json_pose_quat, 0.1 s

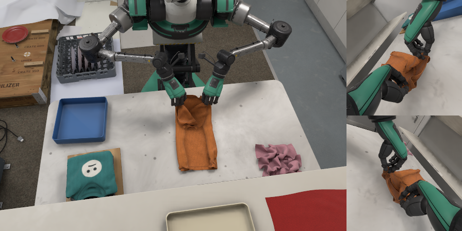R 504 -35 87, -3 4 -100, 83 56 0, 0, tips 17 48 121, 25 58 126, 4 53 123, -12 51 121, -27 53 110. L 508 95 87, -3 -3 -100, -86 51 1, 0, tips 17 -44 122, 19 -59 126, 3 -56 125, -13 -51 122, -28 -53 109. Base. Camera 1217 -131 1093, -53 5 -85, 7 100 2
{"right": {"position": [0.504, -0.035, 0.087], "rotation": [0.024, -0.468, -0.884, -0.011], "gripper": 0.000, "thumb": [0.017, 0.048, 0.121], "index": [0.025, 0.058, 0.126], "middle": [0.004, 0.053, 0.123], "ring": [-0.012, 0.051, 0.121], "little": [-0.027, 0.053, 0.110]}, "left": {"position": [0.508, 0.095, 0.087], "rotation": [0.020, 0.494, -0.869, 0.003], "gripper": 0.000, "thumb": [0.017, -0.044, 0.122], "index": [0.019, -0.059, 0.126], "middle": [0.003, -0.056, 0.125], "ring": [-0.013, -0.051, 0.122], "little": [-0.028, -0.053, 0.109]}, "base": [0.000, 0.000, 0.000]}

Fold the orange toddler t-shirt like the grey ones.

{"right": {"position": [0.518, -0.036, 0.101], "rotation": [0.033, -0.468, -0.883, -0.006], "thumb": [0.019, 0.069, 0.110], "index": [0.020, 0.039, 0.118], "middle": [0.004, 0.048, 0.121], "little": [-0.027, 0.052, 0.110]}, "left": {"position": [0.522, 0.093, 0.101], "rotation": [0.028, 0.494, -0.869, -0.002], "thumb": [0.019, -0.066, 0.110], "index": [0.020, -0.040, 0.118], "middle": [0.004, -0.048, 0.121], "little": [-0.027, -0.054, 0.109]}}
